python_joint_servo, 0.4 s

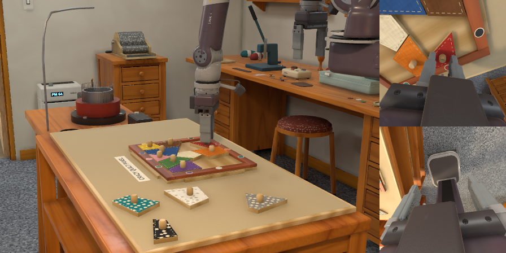R joints -29 20 13 118 0 29 29, 349 -27 1103, 0 0 -100, 0 -100 0, 94. L joints 17 60 12 97 0 10 19, 426 303 893, 0 0 -100, 59 -80 0, 28. Torso joints 861. Base. Camera -590 1209 1281, 74 -62 -26, -64 -77 0
right.servo_j([-0.512, 0.346, 0.230, 2.066, -0.001, 0.500, 0.513])
right.gripper.move(0.094)
left.servo_j([0.302, 1.049, 0.217, 1.696, 0.003, 0.180, 0.331])
left.gripper.move(0.028)
torso.move(0.861)
base.move(0.000, 0.000, 0.000)

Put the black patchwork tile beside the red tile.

right.servo_j([-0.513, 0.346, 0.229, 2.066, -0.002, 0.500, 0.515])
left.servo_j([0.452, 0.911, 0.238, 1.821, 0.008, 0.172, 0.152])
